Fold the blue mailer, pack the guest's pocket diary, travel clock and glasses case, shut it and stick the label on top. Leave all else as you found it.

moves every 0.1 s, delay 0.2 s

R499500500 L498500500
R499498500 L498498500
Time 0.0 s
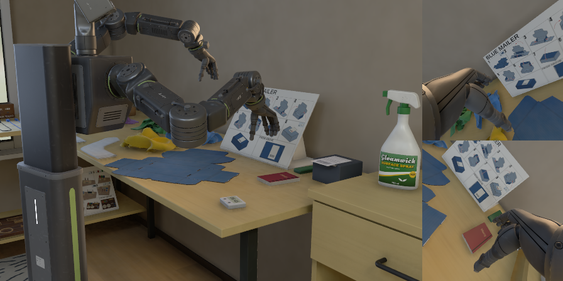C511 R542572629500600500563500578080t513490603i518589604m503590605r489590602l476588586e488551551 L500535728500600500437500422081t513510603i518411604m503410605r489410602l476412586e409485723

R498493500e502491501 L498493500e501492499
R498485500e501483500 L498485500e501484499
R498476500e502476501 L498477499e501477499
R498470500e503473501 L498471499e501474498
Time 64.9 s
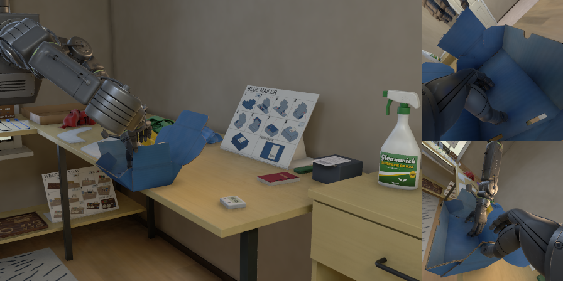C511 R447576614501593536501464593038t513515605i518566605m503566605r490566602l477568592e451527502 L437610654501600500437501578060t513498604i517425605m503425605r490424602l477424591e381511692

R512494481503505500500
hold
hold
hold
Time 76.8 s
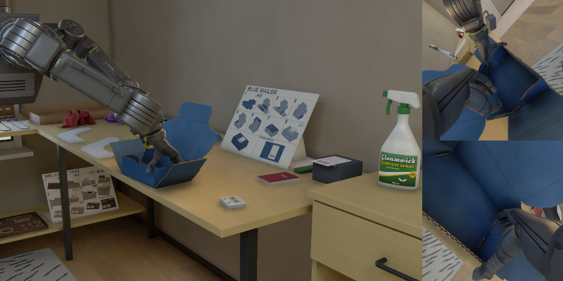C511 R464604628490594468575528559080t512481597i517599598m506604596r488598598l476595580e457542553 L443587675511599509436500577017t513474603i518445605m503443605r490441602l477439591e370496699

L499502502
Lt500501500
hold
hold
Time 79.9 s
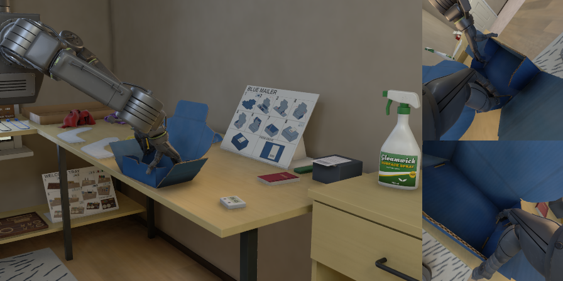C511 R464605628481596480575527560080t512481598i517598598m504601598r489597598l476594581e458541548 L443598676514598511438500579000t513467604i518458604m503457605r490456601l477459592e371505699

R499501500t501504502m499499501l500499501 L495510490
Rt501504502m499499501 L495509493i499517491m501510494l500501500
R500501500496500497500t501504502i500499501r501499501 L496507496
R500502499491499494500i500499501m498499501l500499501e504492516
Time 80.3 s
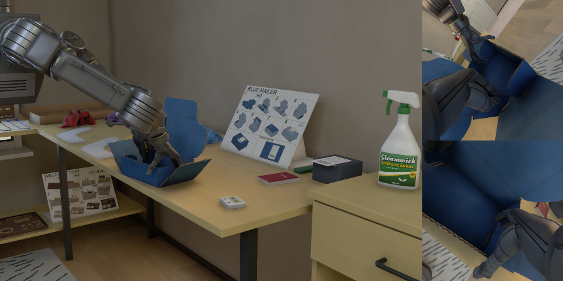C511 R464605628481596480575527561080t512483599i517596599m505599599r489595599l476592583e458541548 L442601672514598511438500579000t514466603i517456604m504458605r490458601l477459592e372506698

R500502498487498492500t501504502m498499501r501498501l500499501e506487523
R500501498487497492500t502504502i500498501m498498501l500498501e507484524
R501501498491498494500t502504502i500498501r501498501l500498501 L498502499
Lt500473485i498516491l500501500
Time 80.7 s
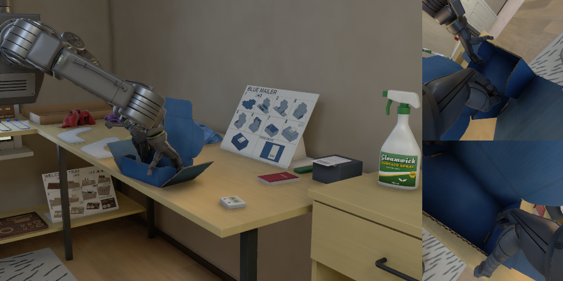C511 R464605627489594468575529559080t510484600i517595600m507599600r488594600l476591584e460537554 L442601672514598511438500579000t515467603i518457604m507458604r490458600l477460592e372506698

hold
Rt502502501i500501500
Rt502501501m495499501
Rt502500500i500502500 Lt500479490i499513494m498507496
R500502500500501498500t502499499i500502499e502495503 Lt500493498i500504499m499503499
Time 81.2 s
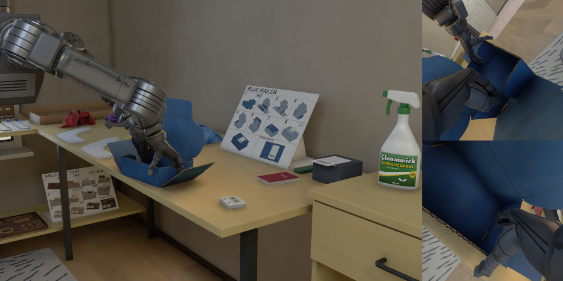C511 R464605627491593465575529559080t511484600i518594601m508598600r488593601l476590584e460536556 L441601672514598511438500579000t515467603i517457604m507458604r490458600l477461592e372506698

R500503500501501497500t502499499m495499500e502495504 Lt500501500i499500500m500499500r500499500l500499500
R500503500e502495503 Lt500501500i497499500r500498500l500498500
Lt500501500i499498500m501498500r500497500l500497500
Rt502500500 Lt500501500i500497500m501497500r500497500l500497500
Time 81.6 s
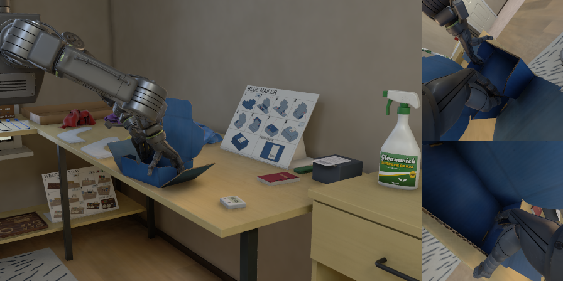C511 R464606627492594466576527559080t511482599i518595600m508598600r488593601l476590584e460535556 L441601672514598511438500579000t514469604i518456605m506457605r490457600l477460592e372507698

L500499499t499505500i500493500m501492500r500492501l499490501
L498489499t499513500i500489500m500486501r500489501l499482501
L496477500t499516500i500484500m499485501r500486501l499481501
Rt501499500i500501499 L490465504t499518501i500482501m498481501r500484501l499481500
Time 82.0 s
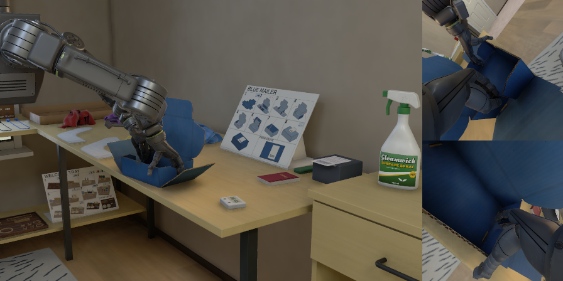C511 R465605627493594466576527559080t511482599i518595600m508597600r487593601l476590584e461535556 L441600672514598511438500579012t514474604i518449605m507450605r490450601l476450592e372506699

L484458508t499515500i500482500r499482501l501484499
L475458515498497500500m497487500r499485500
Ri499501500 L467464523495493500500
Rt502501500 L459477532491488499500t500502500l501498500
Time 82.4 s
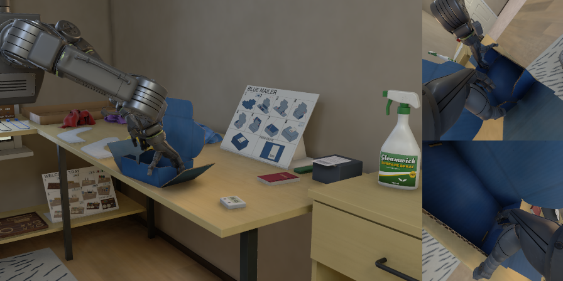C511 R465605627493594466576527559080t511481599i518596600m508597600r487593601l476590584e461535556 L436586674514598511437501578051t513493604i518428605m505431606r489430602l477429592e365493702

Rt502501501 L454490538488484498500e425512521
L452498541486481498500e419525516
Rt501501501 L452502541486481498500l500498500e418532509
Re500499503 L457502537487483499500e429529500
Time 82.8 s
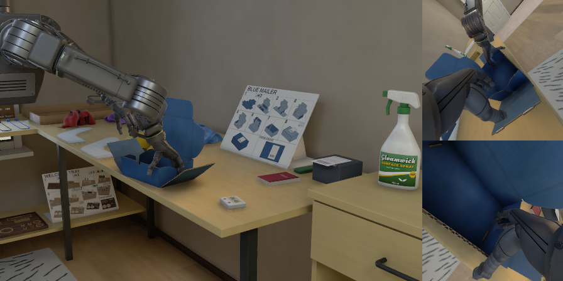C511 R465605627493594466576527559080t511481599i518596600m508597600r487593601l476590584e461535556 L421580686516599501425512565056t513495604i518426605m503426606r489426602l478426592e340494708

L464502531490485499500e443522495
R500503499 L477502520494490500500
hold
Rt502500500 L497501501499499500500
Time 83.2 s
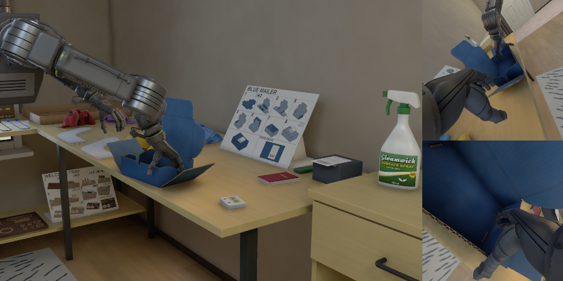C511 R464605627493594466576527559080t510482599i518596600m508597600r487593601l476590584e461535556 L407580697519598491414521547056t513495604i518426605m503426606r489426602l478426592e319503707

L500501499
hold
hold
L500516500497500495500
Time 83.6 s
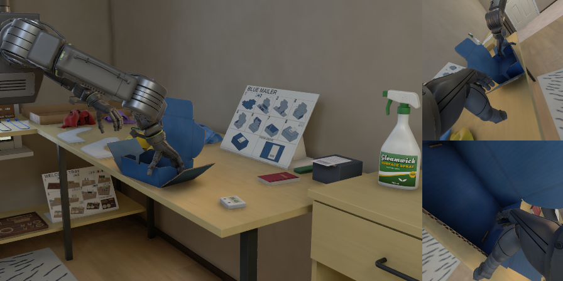C511 R465605627493594466576527559080t510481599i518596600m508597600r487593601l476590584e461535556 L406581698519598490414521546056t513495604i518426605m503426606r489426602l478426592e318503707

L500530500495501491500
L502539499494500488500
L505537495494500489500
L511527488496500492500
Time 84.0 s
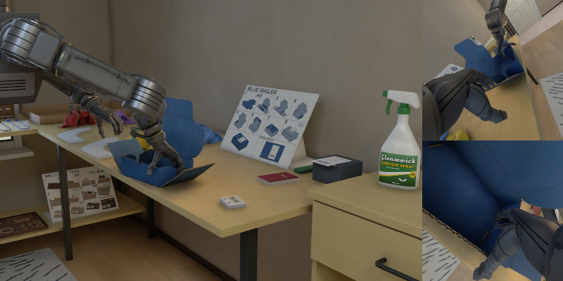C511 R465605627493594466576527559080t510481599i518596600m508597600r487593601l476590584e461535556 L407588698527595485417530546056t513495604i518426605m503426606r489426602l478426592e319511707

L517514481498502495500
L522497477499505497500
L524485476499509497500
L526479476500512500500
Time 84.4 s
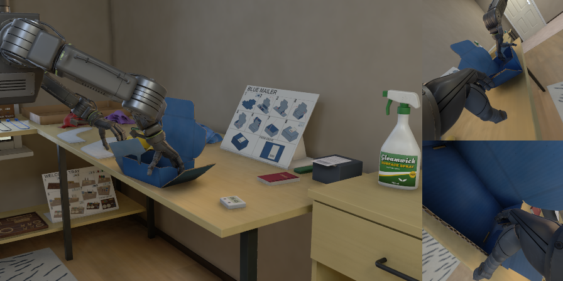C511 R465606627493594466576527559080t510481599i518596600m507598600r487593601l476590584e460535556 L412594693534592481420539546056t513495604i518426605m503427605r489426602l478426592e323519706

L527479475502514502500
L528481475504514504500
L529485474504514505500
L529492473505511505500m501500499
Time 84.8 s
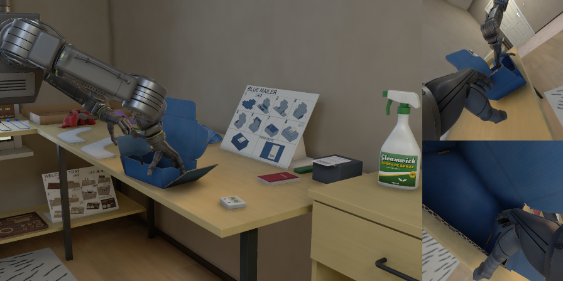C511 R465606627493594466576527559080t511481599i518596600m507598600r487593601l476590584e460535556 L422587684529593477428537559056t513495604i518426605m503427606r489426602l478426592e333515707

L528498472506508506500
L525505473507505507500m500499499
L523510474508503507500
L519516478508501507500
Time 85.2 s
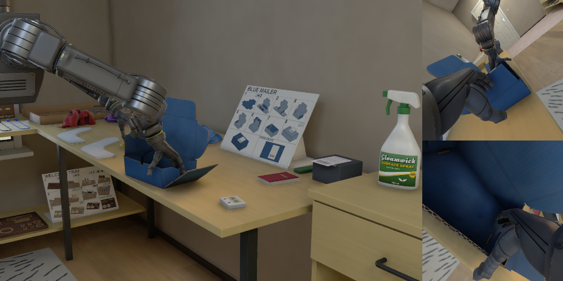C511 R465606627493594466576527559080t511481599i518596600m507598600r487593601l476590584e460535556 L432585675519596480433528569056t513495604i518426605m504427605r489426602l478426592e348511707

L516521481508500507500
L512525486509500508500m500499501
L509526490509500508500i500498501m500500501
L505518494507500505500i499499501
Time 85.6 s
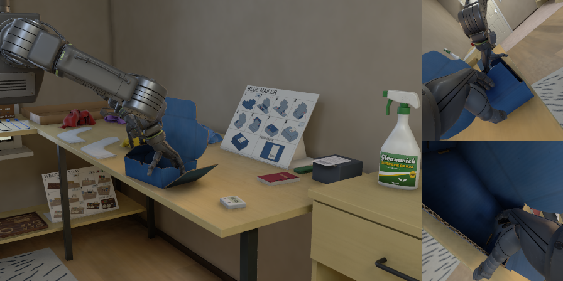C511 R465606627493594466576527559080t511481599i518596600m507599600r487593601l476590584e460535556 L438591669512599488432517571056t513495604i518427605m503426604r489426602l478426592e359508704

hold
Li500501500
L499502500
hold
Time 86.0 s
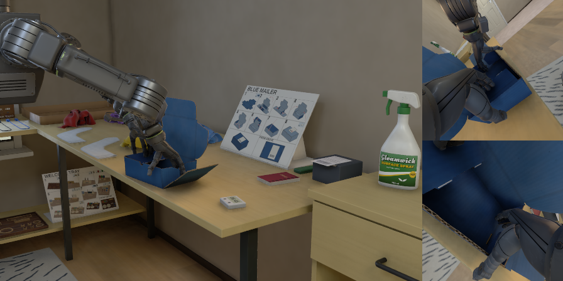C511 R465606627493594466576527559080t511481599i518596600m507598600r487593601l476590584e460535556 L439596667506600495431508572056t513495604i517426606m504427605r489426602l478426592e368507700

L500502499t500497500i500501500m500503501r500503500l499501500
L506506495500501501500t500495500i500504500m500505500r500505500l499503500
L511510491t500495500r500505500l499503500
L510513491t500495500i500504500m500505500r500505500l499500499
